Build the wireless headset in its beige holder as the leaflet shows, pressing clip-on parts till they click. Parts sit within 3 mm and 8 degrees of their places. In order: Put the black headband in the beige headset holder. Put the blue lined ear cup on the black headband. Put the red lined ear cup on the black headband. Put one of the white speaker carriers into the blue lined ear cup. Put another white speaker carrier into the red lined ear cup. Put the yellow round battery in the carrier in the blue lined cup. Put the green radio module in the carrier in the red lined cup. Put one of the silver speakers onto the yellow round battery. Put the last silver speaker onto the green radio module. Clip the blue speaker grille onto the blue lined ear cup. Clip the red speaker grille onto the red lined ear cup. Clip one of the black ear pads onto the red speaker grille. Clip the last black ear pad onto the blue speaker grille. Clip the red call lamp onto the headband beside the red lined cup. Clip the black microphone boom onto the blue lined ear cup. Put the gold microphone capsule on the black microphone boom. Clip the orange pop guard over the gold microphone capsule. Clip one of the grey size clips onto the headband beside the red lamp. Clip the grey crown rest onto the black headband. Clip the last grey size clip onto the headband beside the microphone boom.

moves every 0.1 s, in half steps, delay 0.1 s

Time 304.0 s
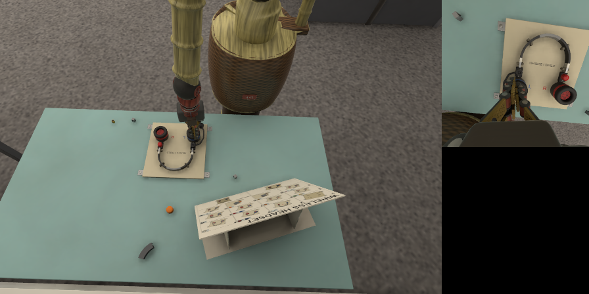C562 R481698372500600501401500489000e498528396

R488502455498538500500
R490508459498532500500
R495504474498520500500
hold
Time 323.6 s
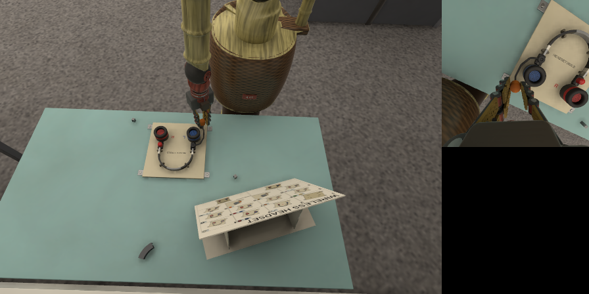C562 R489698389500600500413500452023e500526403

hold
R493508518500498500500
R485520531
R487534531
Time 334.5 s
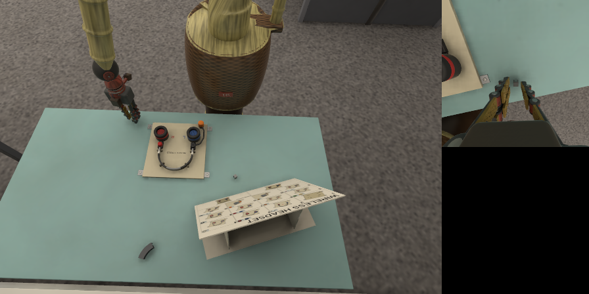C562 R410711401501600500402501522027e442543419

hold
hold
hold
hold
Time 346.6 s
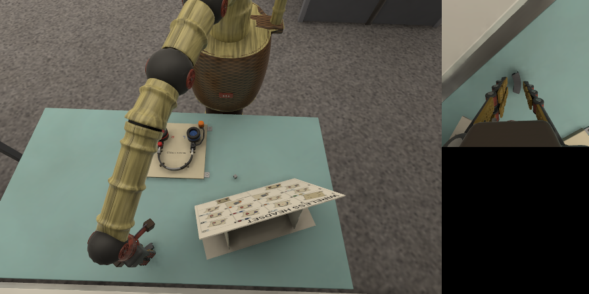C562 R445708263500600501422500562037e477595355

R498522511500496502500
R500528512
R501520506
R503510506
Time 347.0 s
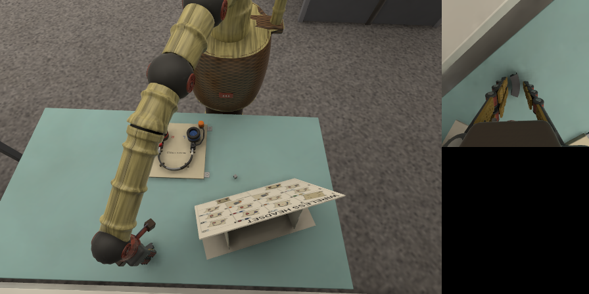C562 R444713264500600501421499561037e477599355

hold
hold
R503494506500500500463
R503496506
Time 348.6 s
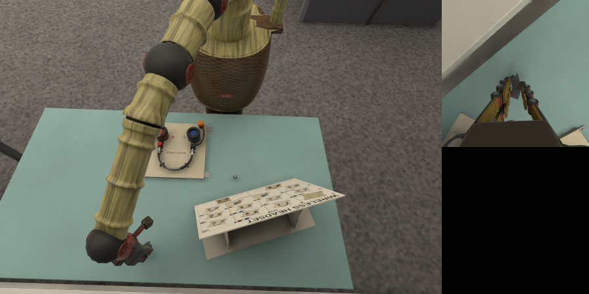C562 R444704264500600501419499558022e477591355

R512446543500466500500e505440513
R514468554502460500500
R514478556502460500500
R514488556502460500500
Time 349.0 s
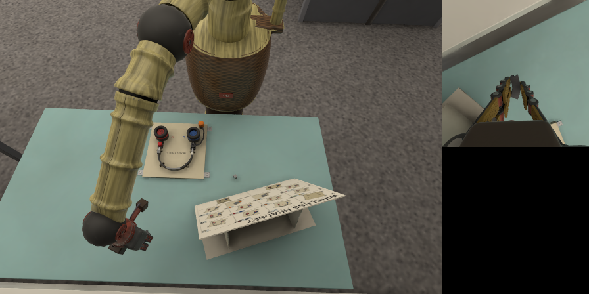C562 R446694273499600500407499537022e478574359

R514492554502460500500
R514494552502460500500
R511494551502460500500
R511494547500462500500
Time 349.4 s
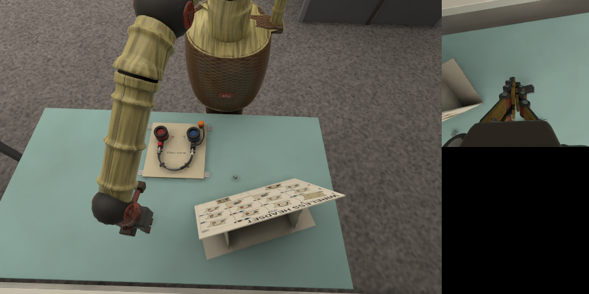C562 R449694283500600500400500509000e479563364

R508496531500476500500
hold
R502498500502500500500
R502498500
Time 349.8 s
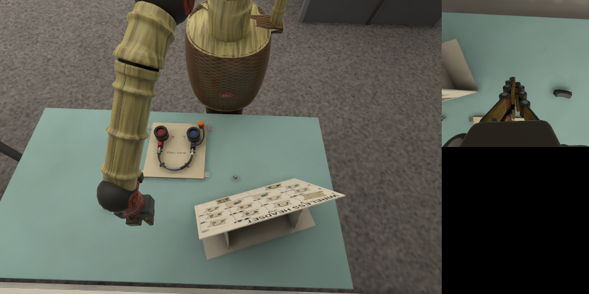C562 R450693288500600500400500494000e479558366

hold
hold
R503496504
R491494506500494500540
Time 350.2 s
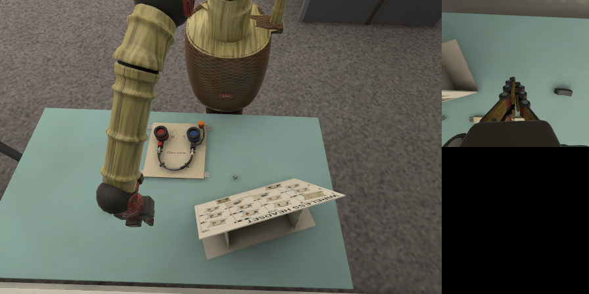C562 R450694288500600501400500495000e479559366

R468488512500484500540
R441484521500468500540
R424490528500446500540
R418498529500432500540
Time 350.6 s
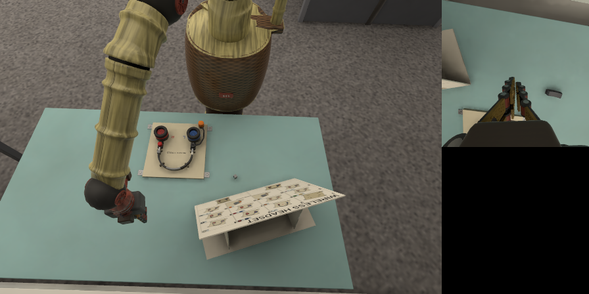C562 R441692290500600501402500479005e476558367

R424502526500426500537
R429502525500424500500
R433502525500422500500
R431502525498424500500
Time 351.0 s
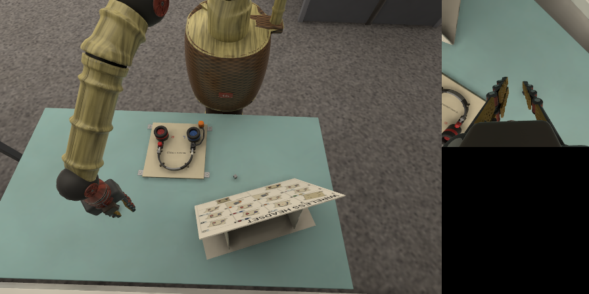C562 R425693295501600501426501432039e467561370

R429506525498424502500
R431516525500426502500
R435530522500432502500
R452542517500446500500
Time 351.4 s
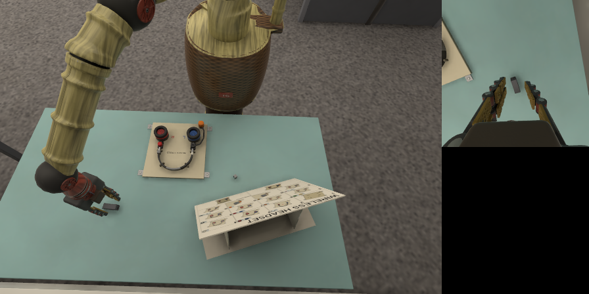C562 R411696300501600501471501404045e459565373

R474552513500466500500
R493542505498484502500
R503522504498494502500
hold
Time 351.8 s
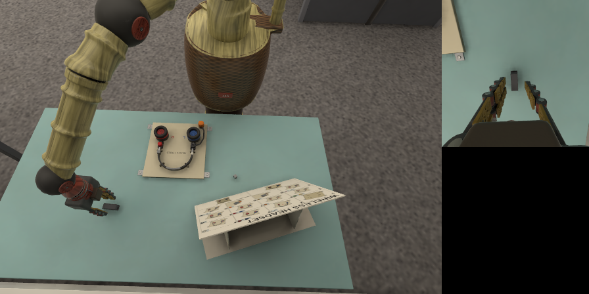C562 R405706302501600501492501400045e454575372

hold
hold
hold
hold
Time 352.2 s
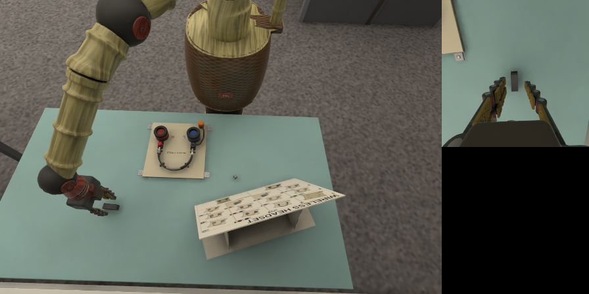C562 R406706302501600500493501400045e454575372

R500496500
R500494498
hold
hold
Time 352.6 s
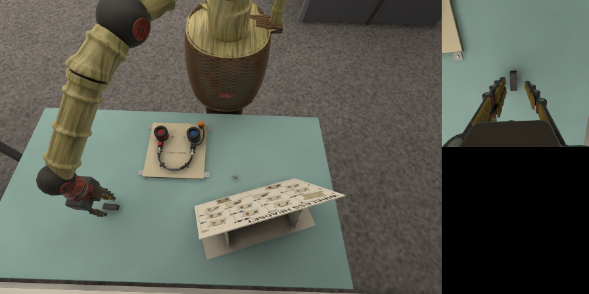C562 R405706301500600500492500400045e454575372

hold
R504506501
R504516497500502500500
R504522497
R501516496
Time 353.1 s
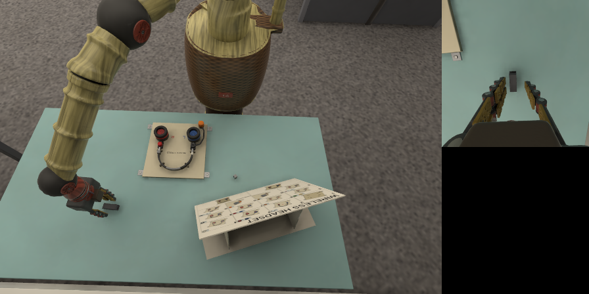C562 R405708301501600501492501400045e454577372

R502510498
R504502497
R503494493
R502488489
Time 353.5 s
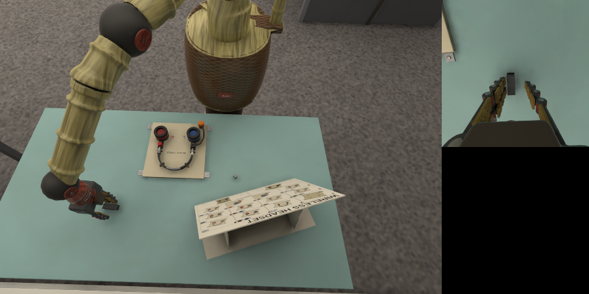C562 R405711300501600501492501400045e454581371

R500488488
R500488488
R502490487
R502490487
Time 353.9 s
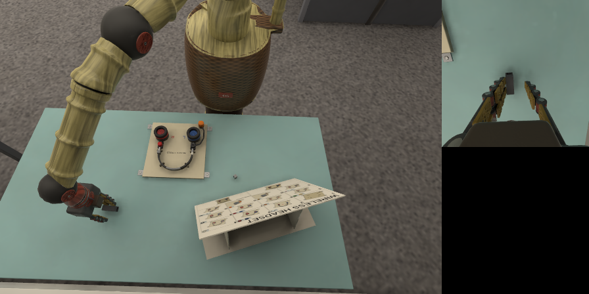C562 R405710297501600501492501400045e454582370

R501492486
R501492486
R501492486
R500492490500500500488
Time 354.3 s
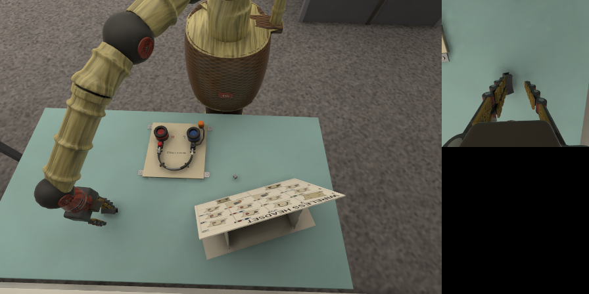C562 R405709293501600501492501400045e454585369

R501490506
R504490524
R506490531
R505492530
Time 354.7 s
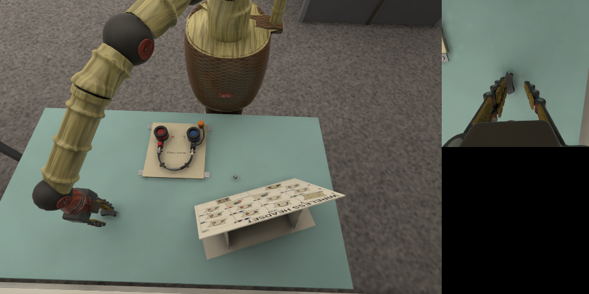C562 R405708293501600501492501400039e454583369

R506496519
hold
R503498504
hold
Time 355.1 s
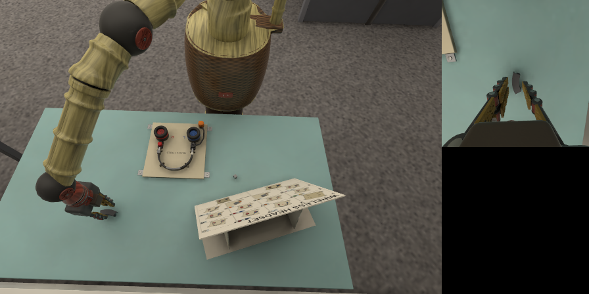C562 R405708297501600501492501400033e454580370

hold
hold
R503494504
R505494505
hold
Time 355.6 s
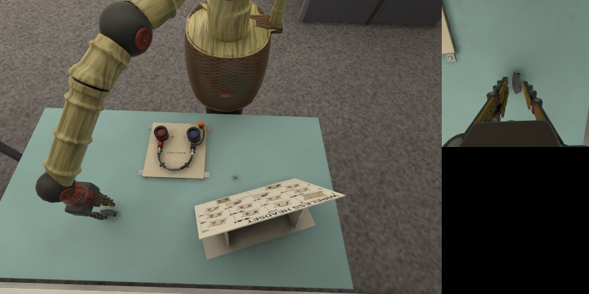C562 R405708297501600501492501400033e454580370

hold
hold
R500508500500496502500
R498524498500494502500
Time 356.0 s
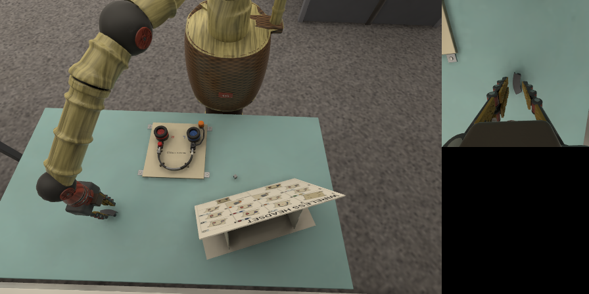C562 R406708298501600501492501400033e454579371

R500530500500494500500
R500524500
R500508502
hold
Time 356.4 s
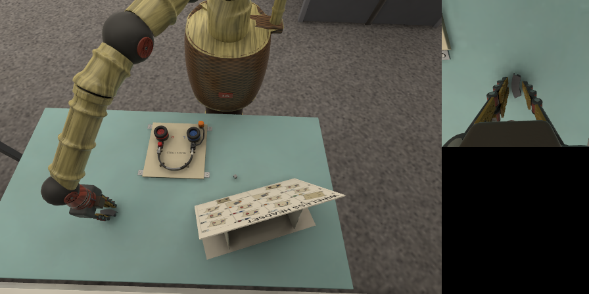C562 R405713297501600501495501400033e454585370

R503494504
R504496501498500500467
R502496502
hold
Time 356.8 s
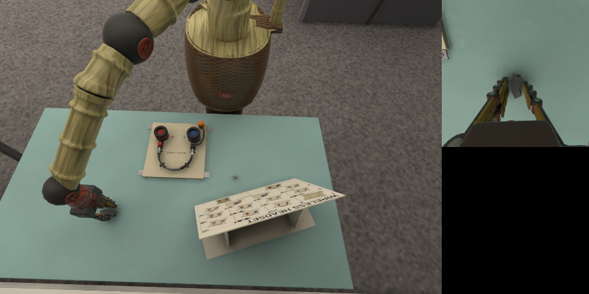C562 R405714297500600501495501400033e454585370

hold
hold
hold
hold
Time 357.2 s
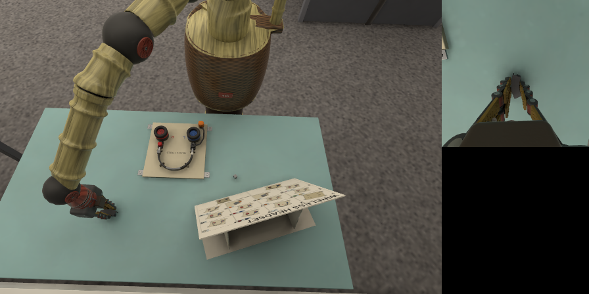C562 R405714297500600500495500400019e454585370

hold
hold
hold
hold
R502472502
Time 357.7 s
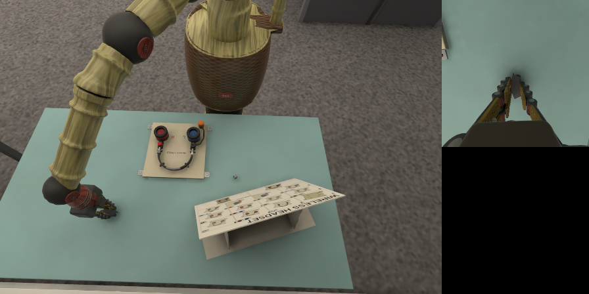C562 R405714297500600500495500400018e454585370

R503446504500502500500
R502422502500512500500
R510420508502526500500
R522430518500546500500
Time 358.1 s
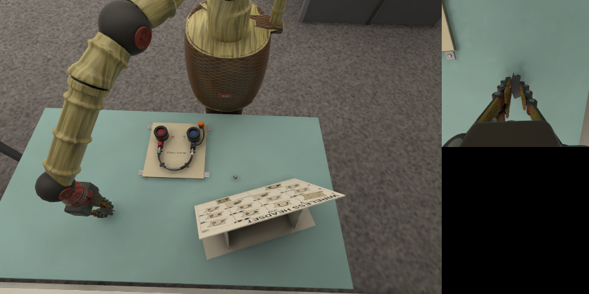C562 R405705297500600500492500400018e454577371

R538446530500562500500
R550466540500572500500
R554478541502576498500
R555488543502578498500
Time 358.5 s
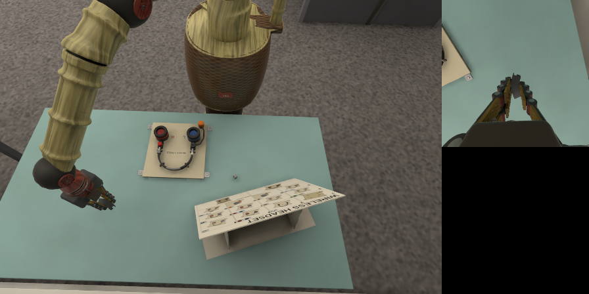C562 R411695302499600499454499411018e458562374

R550494542502578498500
R548496540500578500500
R548496538500578500500
R548496538500578500500
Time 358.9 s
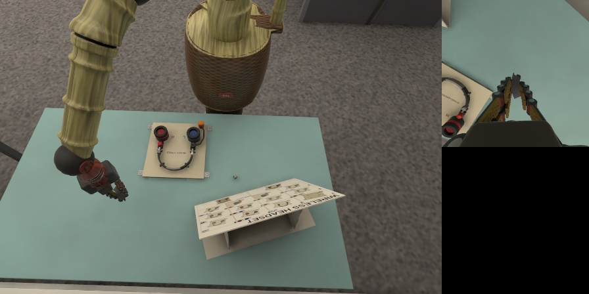C562 R421694310500600500414500449018e463553377

R548496538500578498500
R548496538500578498500
R545496536500578498500
R545496536500578500500
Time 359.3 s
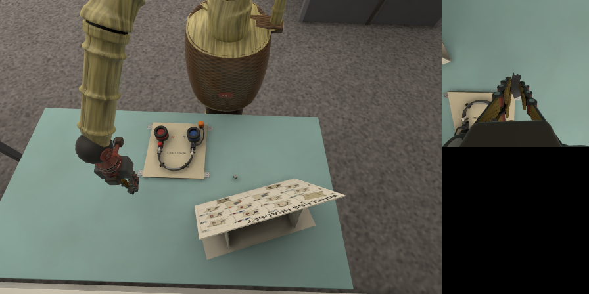C562 R431693318500600499400500502018e467547380

R548498538500580500500
R550496538502578498500
R550496540502578498500
R548496540500578498500
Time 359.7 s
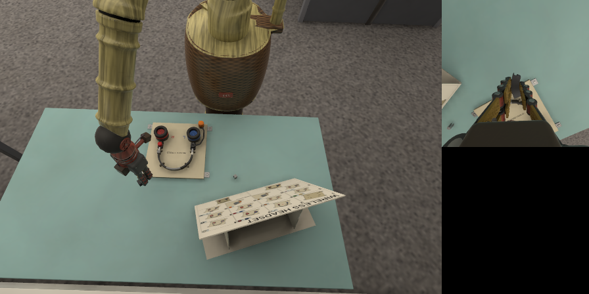C562 R440694325500600500416500555018e472541383

R552498541500578500500
R555500543500578498500
R559504546502578498500
R559516546500574498500
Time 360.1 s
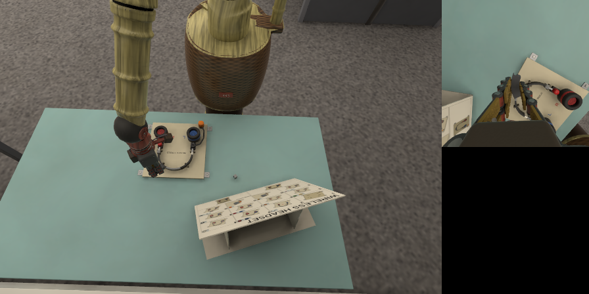C562 R450694333500600500458500591018e477537386

R555528543500566500500
R538542532500542500500
R519546515
R505534505
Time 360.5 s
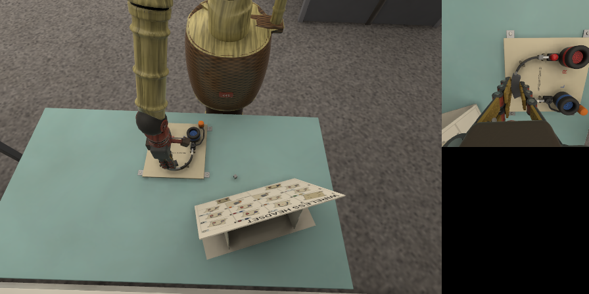C562 R461699341500600500501500600018e481537386

R501516504
R500500502
hold
hold
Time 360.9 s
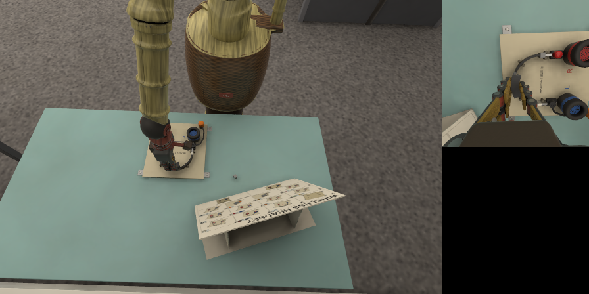C562 R461705342500600500502500600018e480540384

R502496502500502500500
hold
hold
hold
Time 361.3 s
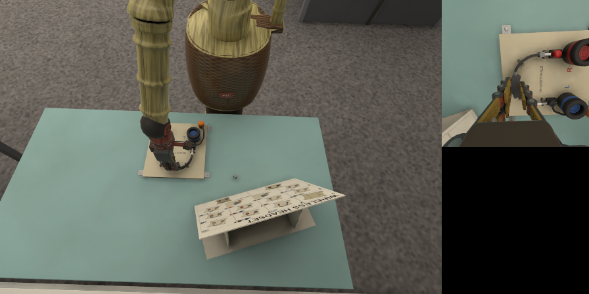C562 R461704342500600500503500600018e480540384

hold
R500498502
hold
R500498500
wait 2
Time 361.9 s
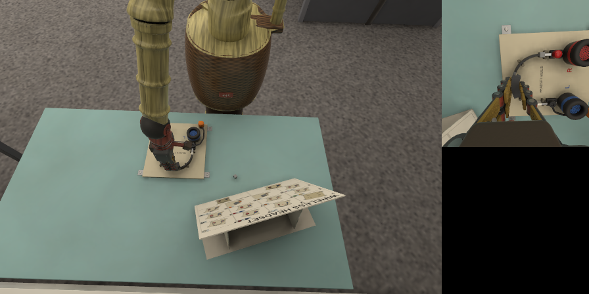C562 R461705342500600500503500600018e480541384

hold
R502502502
R502508502500502500500
R500510502
R500506502
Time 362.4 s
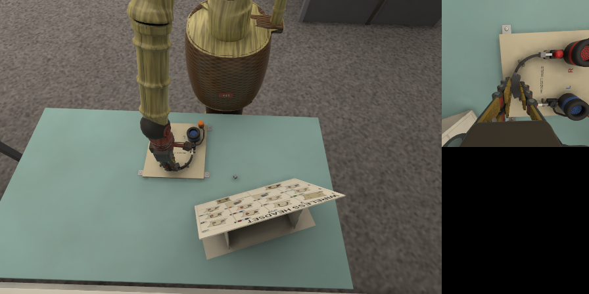C562 R461706341500600500503500600018e480542383

R500502500
R502500500
hold
hold
